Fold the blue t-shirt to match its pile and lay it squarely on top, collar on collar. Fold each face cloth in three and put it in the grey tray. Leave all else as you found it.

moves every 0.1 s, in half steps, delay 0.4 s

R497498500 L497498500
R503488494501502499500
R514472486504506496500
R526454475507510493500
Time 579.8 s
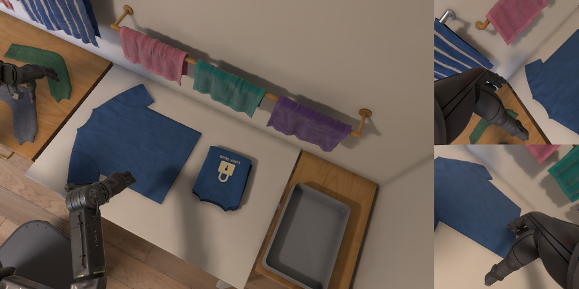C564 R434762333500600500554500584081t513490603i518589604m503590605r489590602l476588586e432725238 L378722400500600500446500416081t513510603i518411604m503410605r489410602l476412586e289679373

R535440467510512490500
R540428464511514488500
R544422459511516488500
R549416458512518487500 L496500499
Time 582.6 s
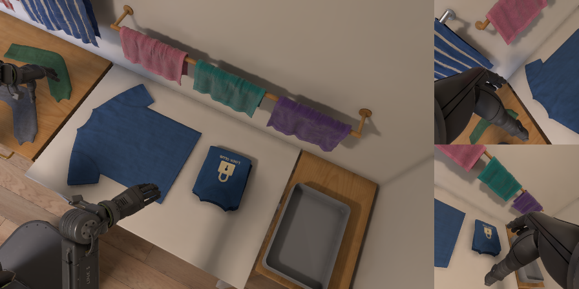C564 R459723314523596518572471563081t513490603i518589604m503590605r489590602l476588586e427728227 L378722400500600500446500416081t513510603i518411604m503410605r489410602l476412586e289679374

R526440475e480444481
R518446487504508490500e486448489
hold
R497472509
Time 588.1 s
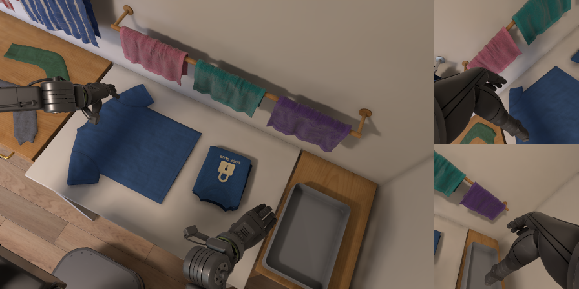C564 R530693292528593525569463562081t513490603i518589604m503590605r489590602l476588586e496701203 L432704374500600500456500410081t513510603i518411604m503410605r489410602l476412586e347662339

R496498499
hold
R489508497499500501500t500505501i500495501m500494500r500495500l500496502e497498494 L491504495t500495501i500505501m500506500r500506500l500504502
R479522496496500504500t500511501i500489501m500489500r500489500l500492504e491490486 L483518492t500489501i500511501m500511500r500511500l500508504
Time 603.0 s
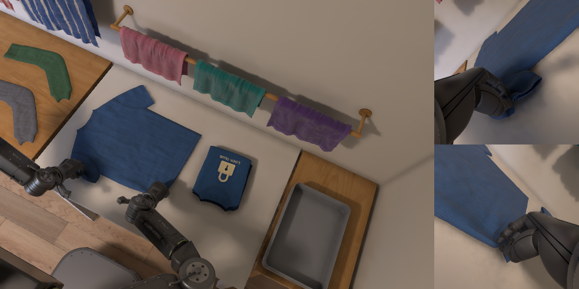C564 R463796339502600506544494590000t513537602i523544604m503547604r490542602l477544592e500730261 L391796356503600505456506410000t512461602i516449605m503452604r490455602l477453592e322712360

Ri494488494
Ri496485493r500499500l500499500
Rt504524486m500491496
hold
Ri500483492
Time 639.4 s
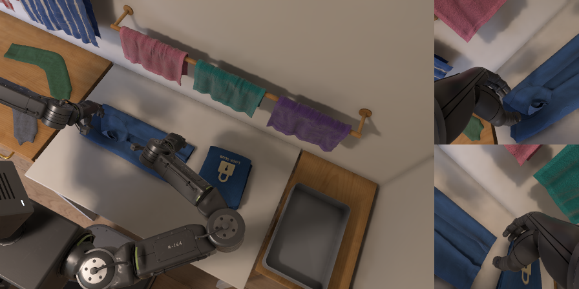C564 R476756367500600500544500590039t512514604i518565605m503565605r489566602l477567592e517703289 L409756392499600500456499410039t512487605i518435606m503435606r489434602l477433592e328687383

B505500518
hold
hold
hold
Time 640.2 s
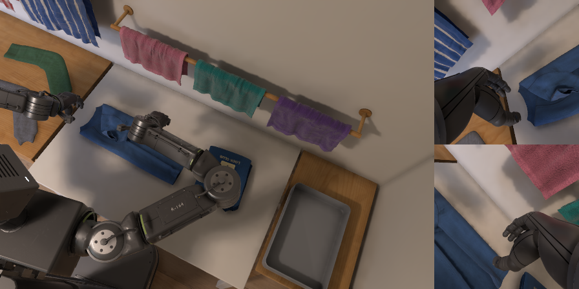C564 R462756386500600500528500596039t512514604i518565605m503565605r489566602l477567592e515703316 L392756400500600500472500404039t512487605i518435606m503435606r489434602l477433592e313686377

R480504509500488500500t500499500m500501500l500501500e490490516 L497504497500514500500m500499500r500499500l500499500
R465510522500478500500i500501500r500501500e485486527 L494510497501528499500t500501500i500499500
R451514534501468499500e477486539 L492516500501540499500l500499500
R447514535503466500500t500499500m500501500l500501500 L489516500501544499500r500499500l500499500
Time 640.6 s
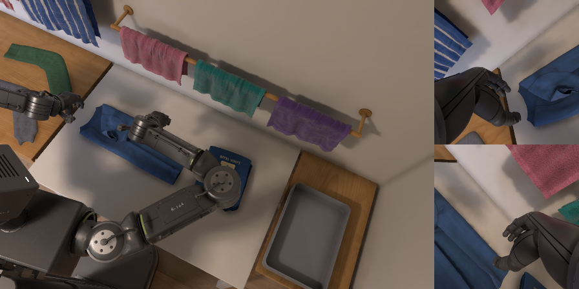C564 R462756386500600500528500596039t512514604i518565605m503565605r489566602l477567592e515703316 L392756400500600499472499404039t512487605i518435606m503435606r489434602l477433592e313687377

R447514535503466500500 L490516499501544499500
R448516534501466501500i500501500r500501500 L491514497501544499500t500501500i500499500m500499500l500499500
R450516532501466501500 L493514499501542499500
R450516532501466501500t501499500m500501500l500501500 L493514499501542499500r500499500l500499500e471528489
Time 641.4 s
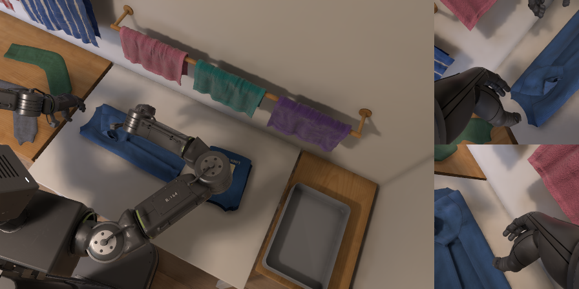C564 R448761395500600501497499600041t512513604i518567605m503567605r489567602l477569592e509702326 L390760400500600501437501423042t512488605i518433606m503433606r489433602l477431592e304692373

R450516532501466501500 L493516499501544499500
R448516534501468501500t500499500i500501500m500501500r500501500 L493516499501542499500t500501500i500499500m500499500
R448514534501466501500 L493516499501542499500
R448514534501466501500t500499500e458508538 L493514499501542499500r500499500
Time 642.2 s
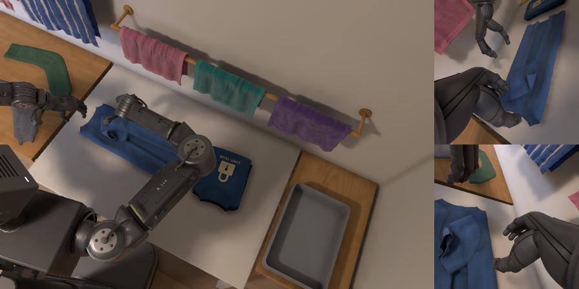C564 R430766408499600501458499591045t513511604i518568605m503568605r489569602l477570592e498706340 L387766400501600501407501464045t512489605i518432605m503432606r489432602l477430592e297700371

R450516532501466501500 L493516499500544497500
R451514534501466501500t500499500i500501500m500501500r500501500 L494516497501544499500t500501500i500499500l500499500
R450514535503466500500 L494514497501544499500
R451516534501468501500 L494516497501542499500
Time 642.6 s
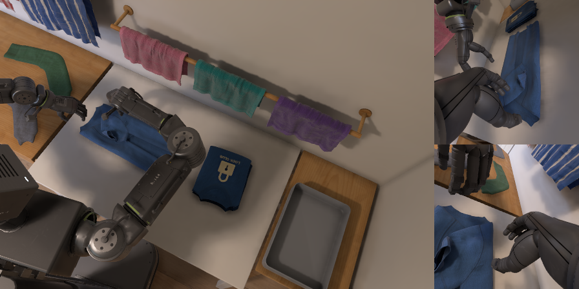C564 R423769413499600501443498582046t513510604i518569605m503569605r489569602l477571592e490708346 L386769400502600501401502486046t512490605i518431605m503432606r489431602l477429592e297703371

R452524526501472501500 L497524500499534499500e520520517
R458534521501476501500 L500532503500526500500e524518518
R461540518503478500500 L503538503500522500500e526518519
R464542518503480500500 L504542504500520500500
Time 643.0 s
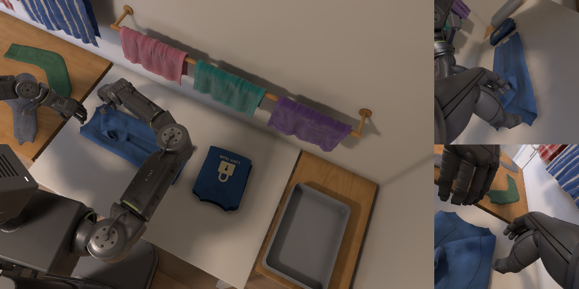C564 R413772420498600502426497567048t512509604i518570605m503570605r489570602l477571592e481714351 L385772400503600500401503516047t512491605i518430605m503431606r489430602l477428592e298708373

R464540518501480501500 L506542503500520500500
R465538516501482501500 L503540503501518499500
R475528509 L503526500
hold
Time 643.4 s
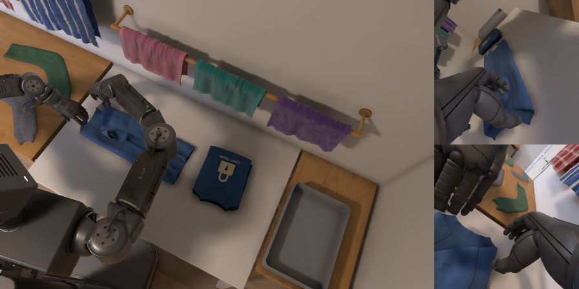C564 R405776425497600501417497555048t512509604i518570605m503570605r489570602l477571592e470722355 L384776401504600499405504532048t512491605i518430605m503431606r489430602l477428592e302711375

L503502497500502500500
hold
R503498497
hold
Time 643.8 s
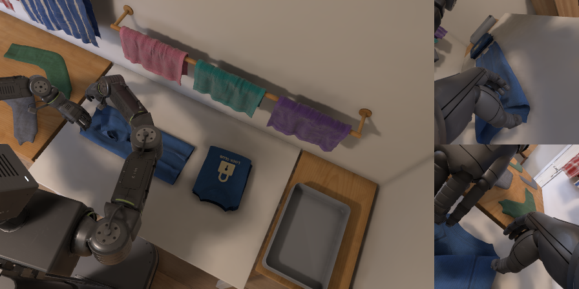C564 R398784429496600501411496545048t512509604i518570605m503570605r489570602l477571592e459728357 L385784402504600498410505543048t512491605i518430605m503431606r489430602l477428592e305715378

R503502497 L500502497
R501506496 L500508497
R504510496 L500512497
R503512494 L501512499501500501500
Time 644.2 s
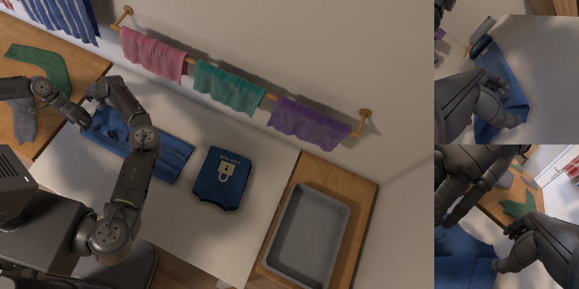C564 R398785429496600502410496544048t512509604i518570605m503570605r489570602l477571592e459729357 L385785402504600498410505544048t512491605i518430605m503431606r489430602l477428592e306716378

R504512496 L501512499
R504512496 L501512499
R504512496 L500512497
R503512494501498501500 L500512497
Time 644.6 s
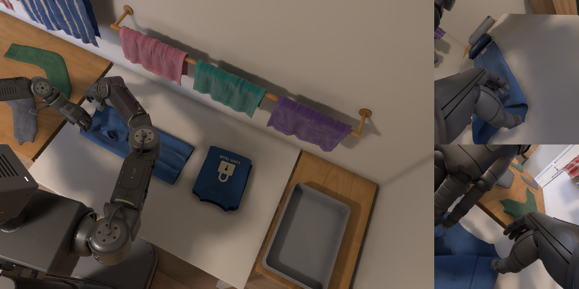C564 R398786429496600502410496544048t512509604i518570605m503570605r489570602l477571592e459729357 L385786402504600498410505544048t512491605i518430605m503431606r489430602l477428592e306716378

R503512494 L500512497
R503512494 L501514499
R503512494 L503512497
R503512494 L503512497
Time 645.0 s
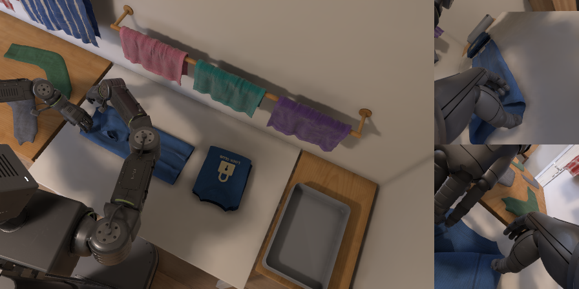C564 R399789428496600502410496544048t512509604i518570605m503570605r489570602l477571592e458731356 L385789402504600498410504544048t512491605i518430605m503431606r489430602l477428592e306717378

R501512496 L501512496
R503510497 L500512497
R503510497 L500512497e507498504
R501510496 L501510499e507498504
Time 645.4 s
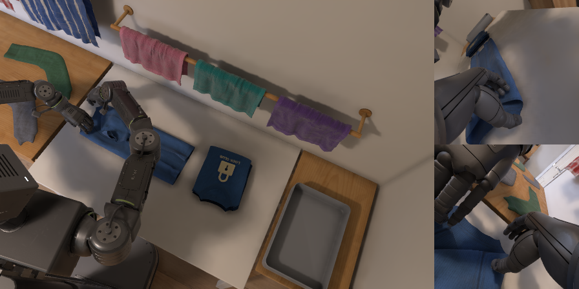C564 R399791428496600502410495544048t512509604i518570605m503570605r489570602l477571592e458733356 L385791402504600498410504544048t512491605i518430605m503431606r489430602l477428592e307719378

R500510497 L501510499e507500504
R500506497e490498502 Le506506503
hold
hold
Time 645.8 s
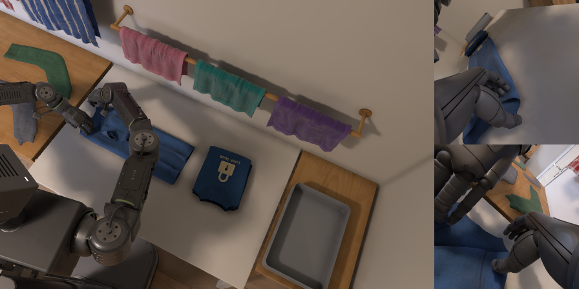C564 R399794428496600502410495544048t512509604i518570605m503570605r489570602l477571592e458734355 L385794402504600498410504544048t512491605i518430605m503431606r489430602l477428592e307720378

hold
hold
hold
hold
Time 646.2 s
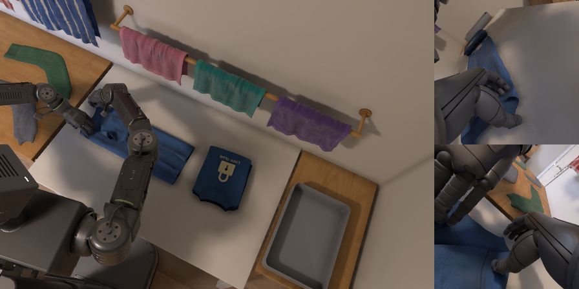C564 R399795428496600502410495544049t512509604i518570605m503570605r489570602l477571592e457734356 L385795402504600498410504544048t512491605i518430605m503431606r489430602l477428592e308720379

R503500494 L503500497
hold
hold
Rt501500500 L501498496
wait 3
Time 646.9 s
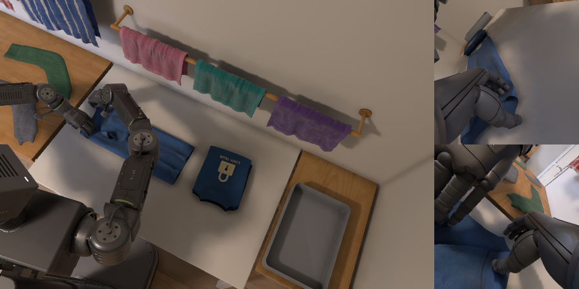C564 R399795428496600502410495544048t512509604i518570605m503570605r489570602l477571592e457734356 L385795402504600498410504544048t512491605i518430605m503431606r489430602l477428592e308720379

R501500496 L501500499
R501502496 L501504499
hold
Rt502499501 L503506497
R500504497 L501506499m500499500
hold
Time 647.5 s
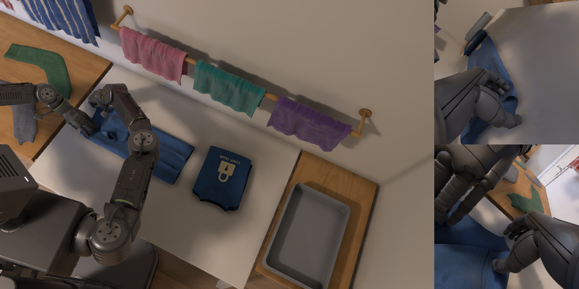C564 R399795428496600502410495544048t512509604i518570605m503570605r489570602l477571592e457734356 L385795402504600498410504544048t512491605i518430605m503431606r489430602l477428592e308720379

Lm500498500
R503504497t502501500i500498500m500498500r500498500l500499500 Lt500499500i500502500m500501500r500501500l500502500
R504504496t501504499i500497500m500499500r500494500l500495500 L503504497t501496500r500506500l500507500
R506502494t501501499m500498500r500498500l500498500 L504504496t501489499i499506500m500503500
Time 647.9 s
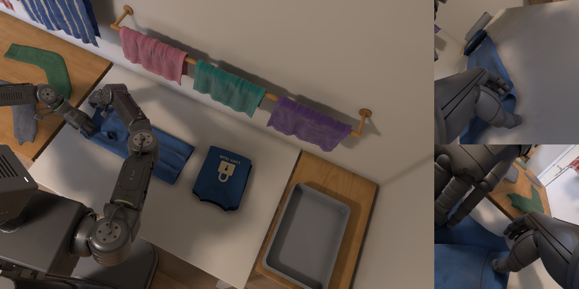C564 R399795428496600502410495543048t512509605i518570605m503570605r489570602l477571592e457734356 L385796402504600498410505544047t512491605i518430605m503431605r489430602l477428592e308720379

R506502494t501504500i500497500r500496500l500496500 L504502496t502479496i499511499m500506499r500505500
R507502496t502512499i500493500m500496500r500495500l500496500 L504504496t502477495i499514498m500508499r500504500l500503500
R507502496t501500500i500500501m500499500r500498500l500498500 L503504497t499506501i500502500m500501501r500499500l500499500
R506504494t501509499i500496500m500497500r500496500l500497500 L504502496t499512503i501499501m500500502r501500500l501500500
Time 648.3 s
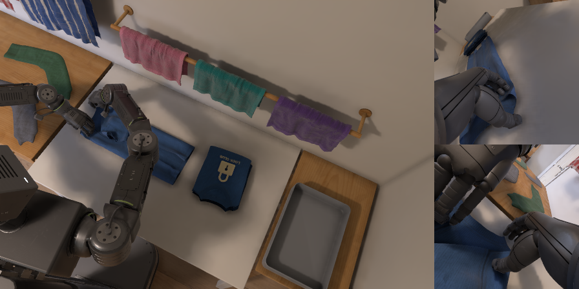C564 R399795428496600502410496543045t512511604i518568605m503569605r489567602l477568592e457734356 L385796402504600498410505544045t512489605i518431605m503432605r489433602l477432592e308720379

R506502494t500499501i500499500r501500500l501500500 L503502497i501497501r500499500
R507502496t501504500i500495499r500496500l500496500 L506504497t500503500i501499501m500501501r500502500l500502500
R508504494t502515497i500491498m500496499r500496500l500496500 L506504497
R508504494t503525493i499486497m500493499r500496500l500495500 L507504496t500497500i500501501m500502501r500503500l500502500
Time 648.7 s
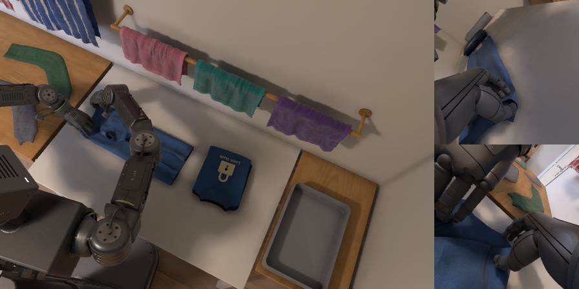C564 R400795427496600502410495544036t512516604i518564606m503566605r489563602l477565592e458734355 L386796401504600498410505544025t513476603i517439605m503438604r489436602l476435592e309721379

Rt503526490i499486496m501492498r500497500 Lt500493499i500501500m500501500r500507500l500507500
R506502497t502518493i500489497m501492499r500496500l500496500 L504504496t501485497i500505499m500503499
R507500496t500504499i500495499r500494500l500495500 L504504496t502478493i499510497m500505498r500506500l500506500
R508500494t500496503i500497500l500495500 L506504494t502479492i499511497m500506498
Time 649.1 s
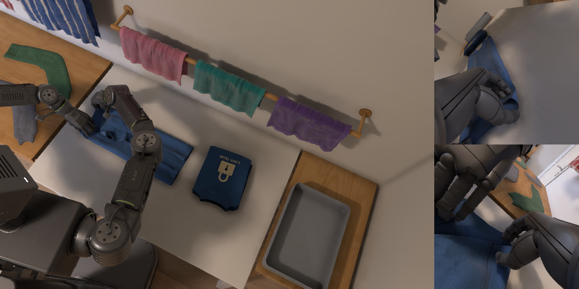C564 R401795427496600502410495544021t513525603i518556604m503562604r489559602l477561592e460734355 L386796401504600498410505544030t513483604i518441605m503440605r490438602l477436592e309720379

R508502494t499495504i500497501m500499501r500495500l500495500 Lt501486494i500510497m500505499r500503500l500503500
R506504494t499494503i500499500r500496500l500496500 L504502496t500493498m500504500r500503500l500503500
R506504494t499495503i500499501r500496500l500497500 L504502496r500503500l500503500
R506506494t500495502r500497500l500497500 L506504497t501491497i499509498m500504500r500503500l500503500
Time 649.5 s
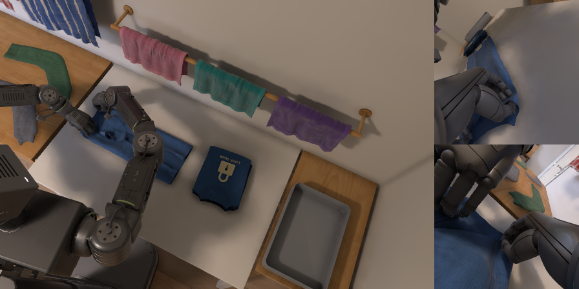C564 R402796426496600502410495543000t514542598i517549603m504554603r489554602l477556592e461735355 L387796401504600498410505544006t514465600i517448604m503445603r490445602l477443592e309720379

R508504494t500495502i500501501r500499500l500499500 L507504496m500504499r500503500l500503500
R508506494t499491503i500503501m499500501r500502500l500503500 Lt501488495i499511497m500505499l500503500
R508506494t499494503i500502501m499502501r500499500l501500500 L506506497i500511496r500503500
R508506494t500502500i500497499m500499500 L506504497t502485493i500513496m501506499l500502500
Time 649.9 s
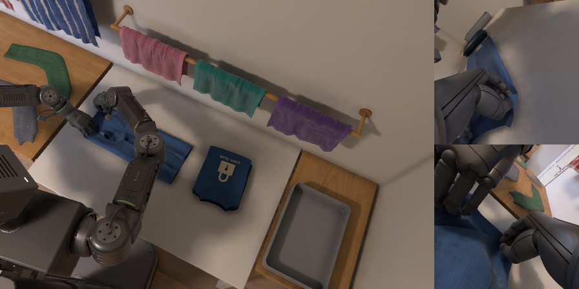C564 R403796426496600503410495544001t513537601i517548604m504553604r489550602l477551592e462735354 L388796400504600498410504544000t514461599i518449603m503448604r490448602l477446592e310720380

R510506496t501512495i500491497m500496499l500497500 L507504496t502483492i500514495m501506498
R510506496t503520489i499486494m500493497r500498500 Lt502482491i500515495m501507498r500501500l500502500
R508504494t503519489m500493497l500498500 L507506496t502481490i499516494m500507497r500502500
R508504494i499487494r500498500 L506504494t502480489l501502500
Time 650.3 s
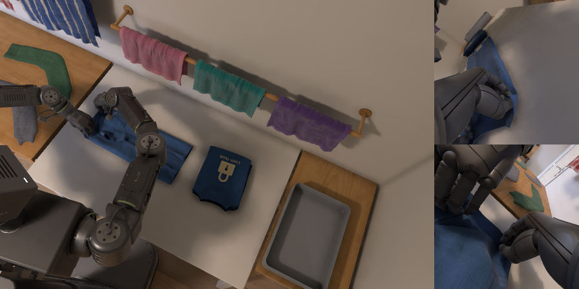C564 R403796425495600503410495543002t513536602i517548605m503553605r489549602l477551592e463735354 L388796400504600498410504544000t514461600i517449604m503450604r490452602l476450592e310721380

R508504494t505515492 L506504494i499517493m500508497r500502500
Ri502486494l500499500 L506504497
R507504496r500499500 Ll500501500
R504506496t505515491i501485494m501496499l500499500 Lt501479489r500501500
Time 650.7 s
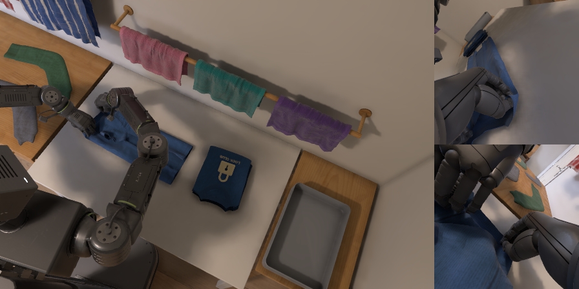C564 R404796425495600503410495544000t511543599i516546604m503548603r489547602l477549592e464735354 L389796400504600498410504544000t515462601i518450605m504451604r490453602l476452592e311721380

Rt504513492r500499500l500499500
Rt502509495i496495498m500496499r500498500l500498500 L501504496l500501500
R501498499t499482510i498508505m499504504r500497500l500497500 L501498499t501479488i497518492m500508496r500501500
Rt499485509i498505504m500501503r500494500l500494500
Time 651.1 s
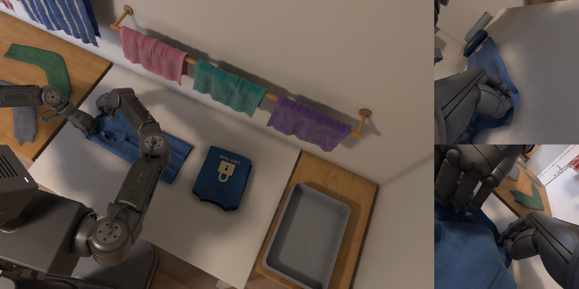C564 R406796425496600502410495544000t513548597i520540602m503548603r489545602l477547592e466735354 L390796400504600498410504544000t516462601i520450605m504452605r490455602l477454592e311721380

R501500499t501487508i500503503m500499502
Rt501490506i500500501m500497501
Ri500499500m500497501 Lm501505498
Rt501492505m501496501
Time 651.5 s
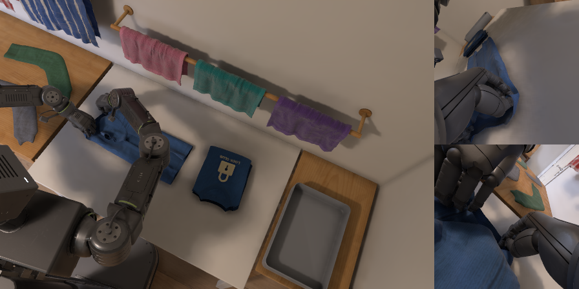C564 R406796424496600502410495544000t512550598i518539603m503546603r489543603l477545592e466735354 L390795399504600498410504544000t515461601i518449605m503454604r490456602l477455592e311720380

Rt501493504m501495500
Rr500499500 Li500519492
R501504496t501487503i500503501m500503500r500506499l499508501
R500498497t501485503i499510501m500507499r500508500l500509500
